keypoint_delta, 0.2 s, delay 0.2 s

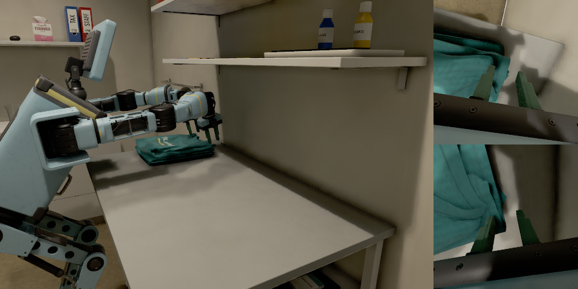R -17 378 1438, 18 97 17, 83 -25 49, 35. L -124 376 1606, 21 97 13, 84 -24 48, 35. Base. Camera 1236, 0 27 96, 100 0 0

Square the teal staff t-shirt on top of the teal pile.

R499491499476508485527492516 L498491499528492516476508486 B500500500
